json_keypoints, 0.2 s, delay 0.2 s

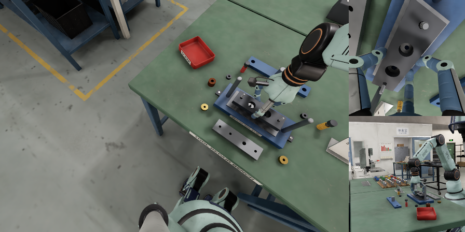R 396 143 52, -8 -2 -100, 100 1 -8, 47, tips 0 -49 146, 16 16 144, -16 16 144. Base. Camera 25 245 534, 28 22 -93, 62 -78 0
{"arm": {"points": [405.7, 144.9, 171.8, 362.4, 142.8, 55.0, 429.0, 143.3, 49.4], "thumb": [0.0, -49.1, 146.2], "index": [15.7, 16.3, 143.6], "middle": [-15.9, 16.1, 143.5]}, "base": [0.0, 0.0, 0.000]}

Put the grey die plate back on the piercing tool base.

{"arm": {"points": [407.2, 145.6, 171.6, 370.8, 143.4, 54.4, 422.3, 143.9, 49.8], "thumb": [0.0, -6.2, 130.6], "index": [17.6, -11.8, 136.1], "middle": [-17.7, -11.0, 136.2]}, "base": [0.0, -0.1, 0.000]}
